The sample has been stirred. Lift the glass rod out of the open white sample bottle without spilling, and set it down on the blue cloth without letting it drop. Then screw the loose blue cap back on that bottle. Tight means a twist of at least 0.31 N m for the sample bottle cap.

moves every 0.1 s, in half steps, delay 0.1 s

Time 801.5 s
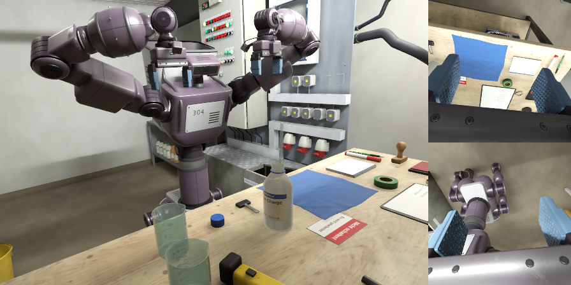C514 R468505448500600500418500443094e383478445 L548501495500600501583500556094e606470558

hold
L500502496501498503500
L500506488501494507500
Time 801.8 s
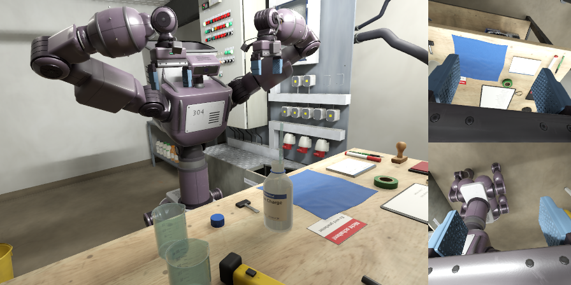C514 R468505448500600500418500443094e383478445 L548501495499600501583500556094e606470558

L498512474500486516500
L500518459502480524500
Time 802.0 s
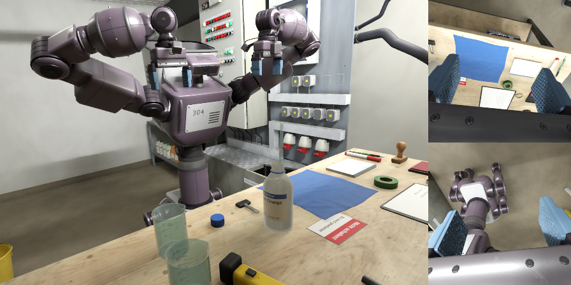C514 R468505448500600500418500443094e383478445 L548502492494600501580504560094e606471557

L500522447502478529500
L499526440501476531500
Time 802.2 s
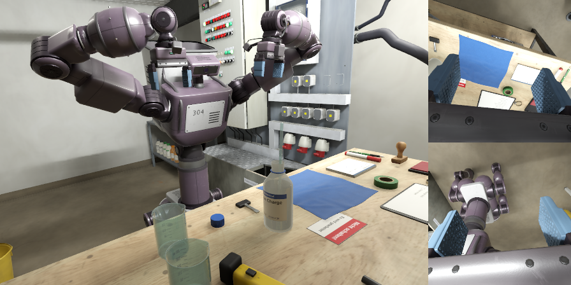C514 R468505448500600500418500443094e383478445 L548505487483599501574512566094e607474554

L499526440501476531500
L500526438501476531500
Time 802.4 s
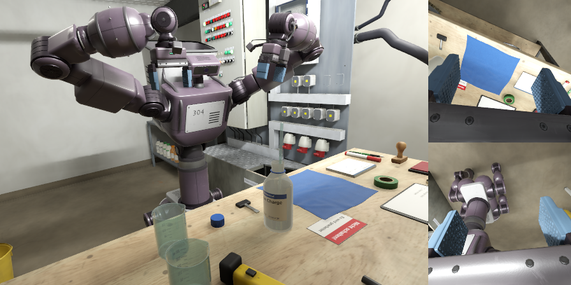C514 R468505448500600500418500443094e383478445 L548507480472596500566519573094e608477551

L500526438501476531500e507528479
L500528438501476531500e505528478
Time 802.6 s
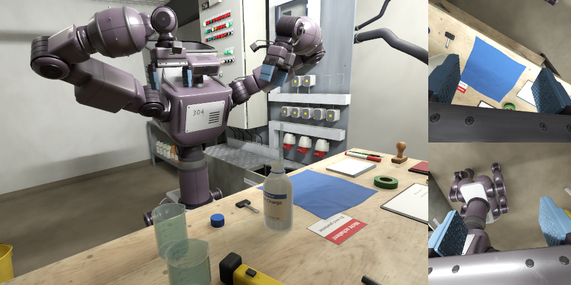C514 R468505448500600500418500443094e383478445 L548510473461592498556526579094e609480548

L501526436501476531500
L499524436501476531500
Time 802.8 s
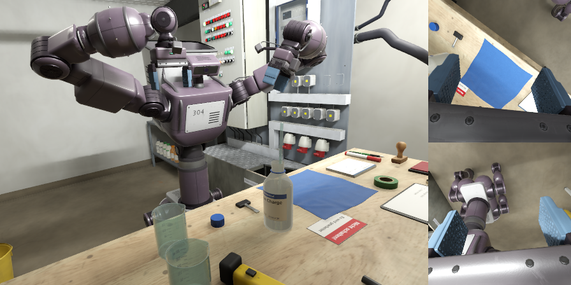C514 R468505448500600500418500443094e383478445 L548513466451587494546531584094e609484546

L501524436501476531500
L501524436501476531500
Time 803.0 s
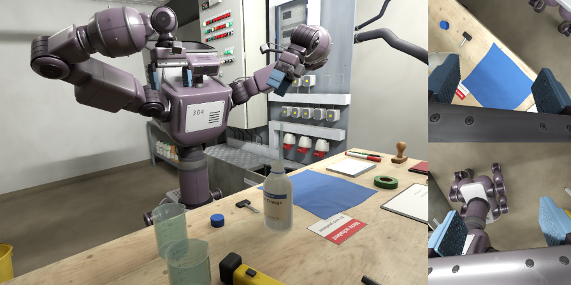C514 R468505448500600500418500443094e383478445 L548515459442581490534535587094e610488542

L501524436500476532500
L501524436501476531500e501534478
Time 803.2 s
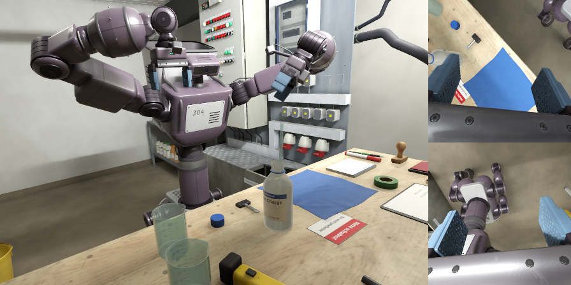C514 R468505448500600500418500443094e383478445 L548517454436576487525537590094e610490541

L501524436501474531500e500538475
L501524436501474531500e502558471
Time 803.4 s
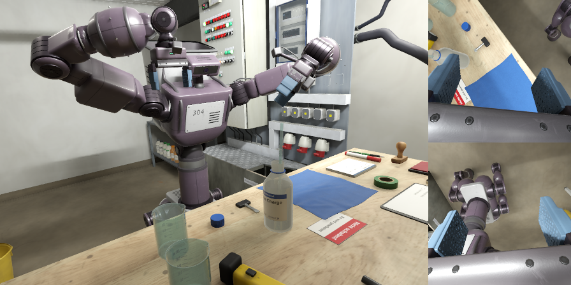C514 R468505448500600500418500443094e383478445 L548520446428566479509538592094e610497537

L504524436501476531500e503578470
L504524436501476531500e500580468
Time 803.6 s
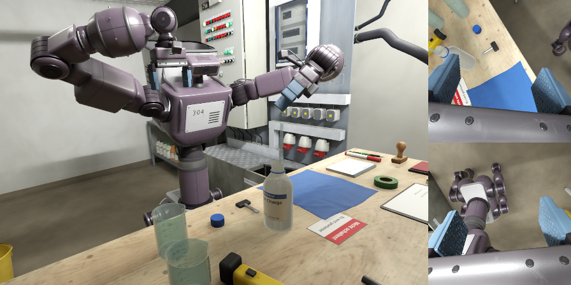C514 R468505448500600500418500443094e383478445 L548523439423558473496538593094e610505533

L504524436501476531500e496576470
L504522436501476531500e491574472
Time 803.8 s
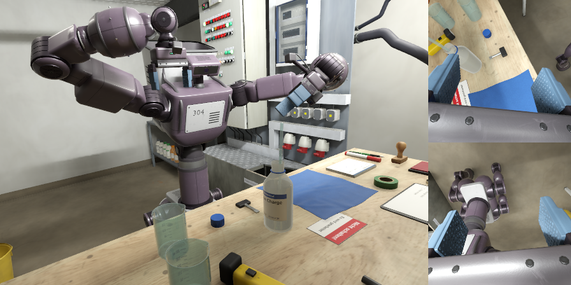C514 R468505448500600501418500443094e383478445 L548526432420549467484536592094e610513530

L502522435501474531500e484574471
L502524435501474531500e480574470
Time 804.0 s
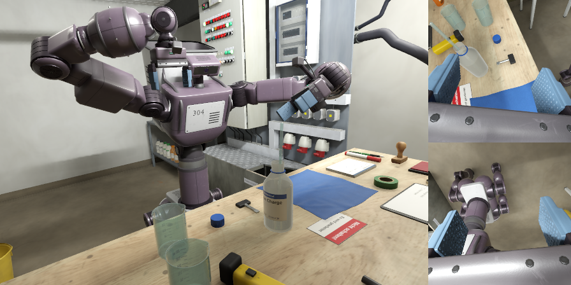C514 R468505448500600500418500443094e383478445 L549528425418540459471532590094e608521527

L501526429501476531500e475564468
L495524424501476531500e469556462
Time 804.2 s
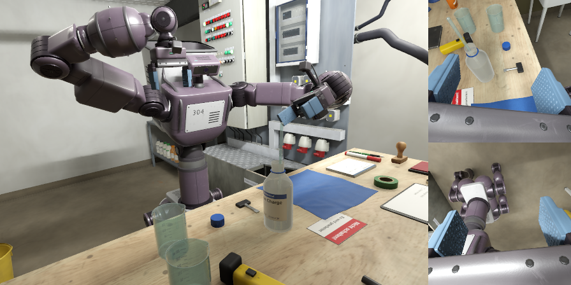C514 R468505448500600500418500443094e383478445 L549530417418531452460528587094e605528523

L487518424501474531500e464560462
L482514433501474531500
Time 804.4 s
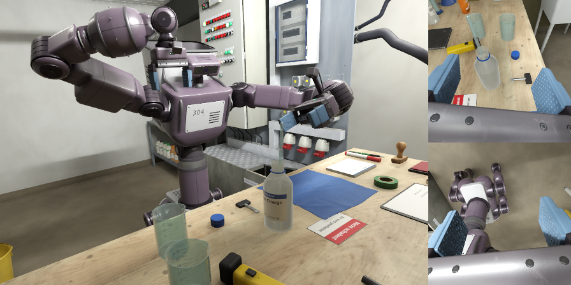C514 R468505448500600501418500443094e383478445 L548532411419524447452523584094e604531521

L480508445501476531500
L479500459501476531500
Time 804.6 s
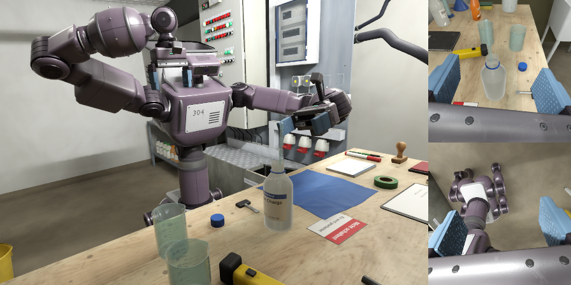C514 R468505448500600500418500443094e383478445 L546534404422516439442516579094e600537517

L483496470502476529500
L487498479502478526500e486534497
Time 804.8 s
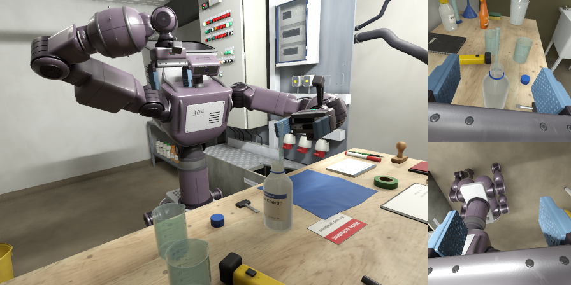C514 R468505448500600500418500443094e383478445 L544533400426508433433509574094e597541515

L489496487501486519500e488532498
L494500494500492509500e494518499
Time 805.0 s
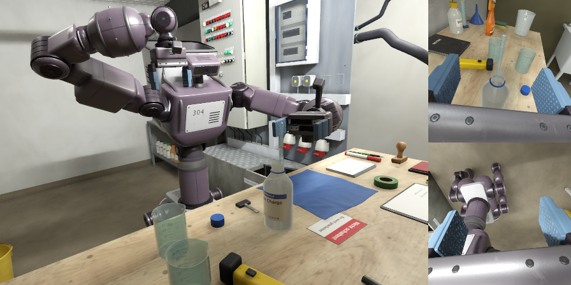C514 R468505448500600500418500443094e383478445 L543533398431501427427501569094e595546514

L499498497e500504500
hold
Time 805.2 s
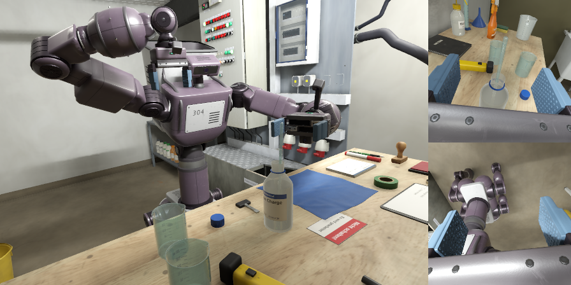C514 R468505448500600501418500443094e383478445 L543533397433500426426500567094e595546514

hold
hold
L490502494499500502460
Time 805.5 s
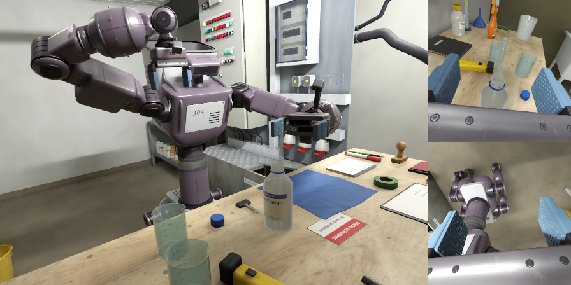C514 R468505448500600500418500443094e383478445 L542533397433500426426500567094e595546514

L478502486500500504460
L464504471500500504460
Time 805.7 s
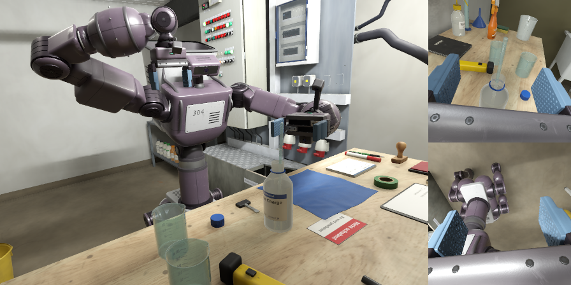C514 R468505448500600500418500443094e383478445 L541533396433499426426500567094e593547513

L458502460500500504460
L462502465500500504460
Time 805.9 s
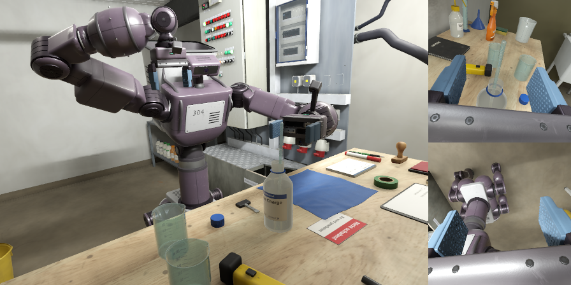C514 R468505448500600500418500443094e383478445 L537533393432498426426499568066e588548509

L477498476500500504468
L491498488
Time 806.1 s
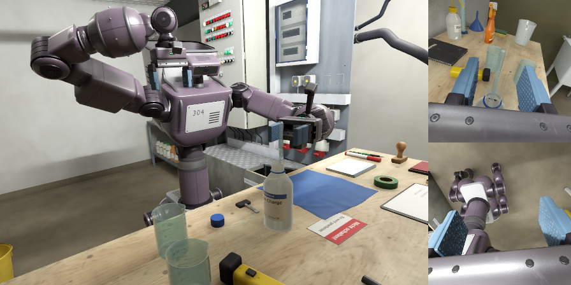C514 R468505448500600500418500443094e383478445 L534533390432497426426498568044e586548507

hold
hold
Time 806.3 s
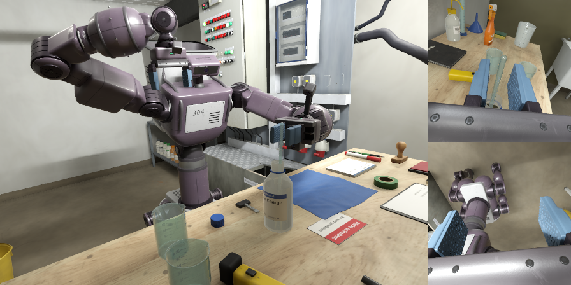C514 R468505448500600500418500443094e383478445 L533533388432496426427497568027e584548506

L502502501500500500473
hold
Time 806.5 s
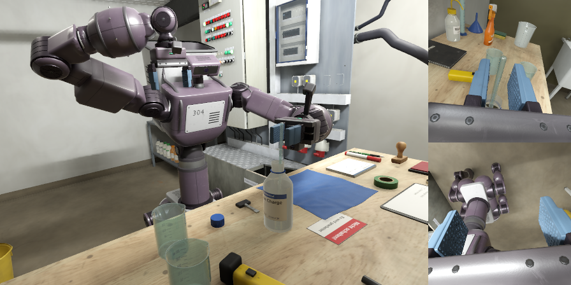C514 R468505448500600500418500443094e383478445 L533533388432496426426497568020e584548506

L500500500
hold
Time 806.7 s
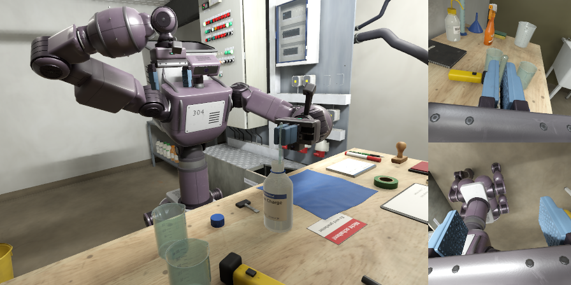C514 R468505448500600500418500443094e383478445 L533533388432496426426497568006e584548506

L500498500
L498486499
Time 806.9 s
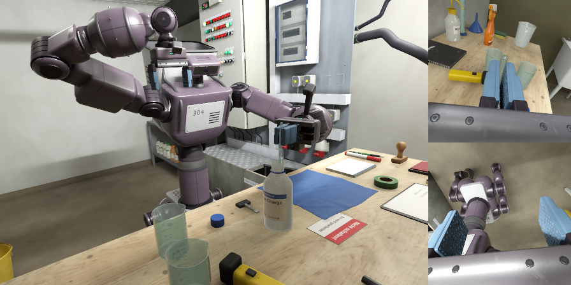C514 R468505448500600500418500443094e383478445 L533533388432496426426497568006e584548506

L498470499
L497442498
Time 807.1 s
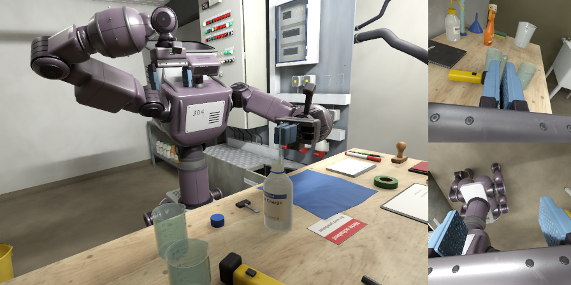C514 R468505448500600501418500443094e383478445 L532531388432496426427497568006e584546505

L497416498e509434491
L499398497e509420491
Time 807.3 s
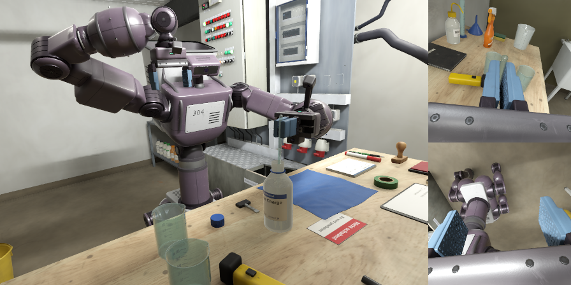C514 R468505448500600500418500443094e383478445 L532524388432496426427497568006e585540504

L503392499e507420492
L506392501e503422495
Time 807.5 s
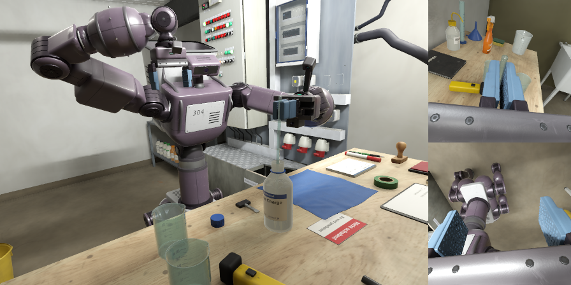C514 R468505448500600500418500443094e383478445 L532513388432496426427497568006e586531503

L506394501e497424496
L503408502e495436497
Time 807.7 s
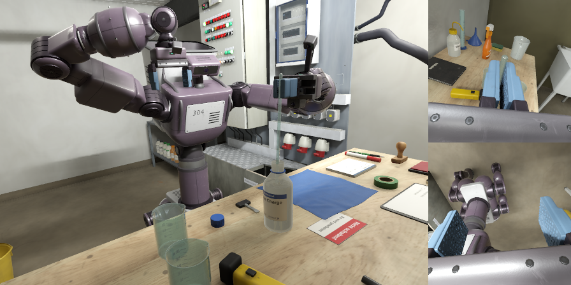C514 R468505448500600501418500443094e383478445 L533505388432497426427497568006e586527503

L502430501
L503462499
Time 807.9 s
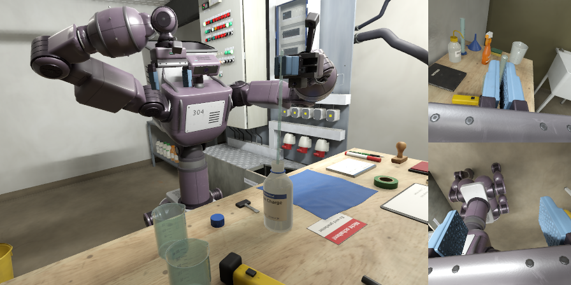C514 R468505448500600500418500443094e383478445 L533492388432497427427497568006e585517503

L503482499
hold
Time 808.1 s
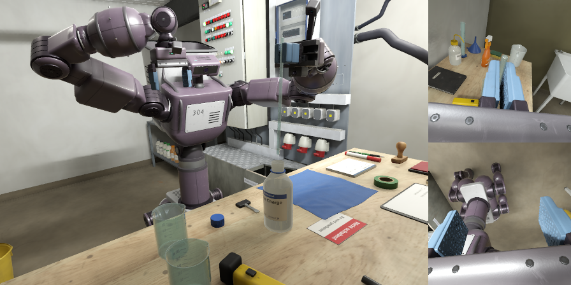C514 R468505448500600501418500443094e383478445 L533489388432497426427497568006e585516502

hold
hold
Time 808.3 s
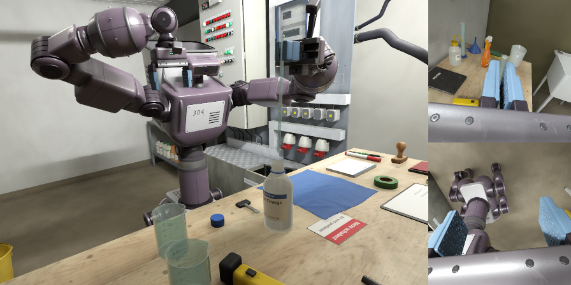C514 R468505448500600500418500443094e383478445 L533488388432497426427497568006e585516502

hold
hold
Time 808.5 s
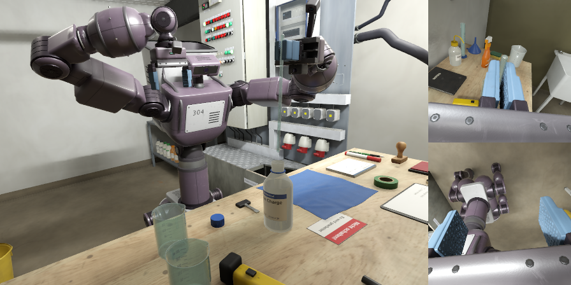C514 R468505448500600500418500443094e383478445 L533488388432497426427497568006e585516502

hold
L506500506505498496500
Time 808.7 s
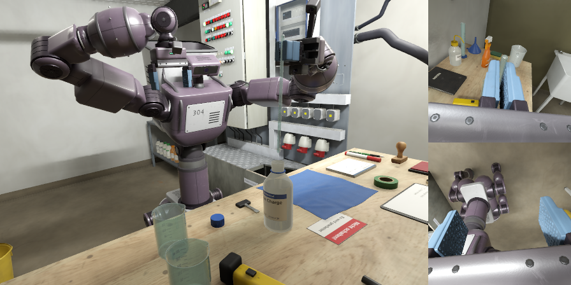C514 R468505448500600501418500443094e383478445 L533489388432497426427497568006e585516502

L516502511511496492500
L532502525520494488500
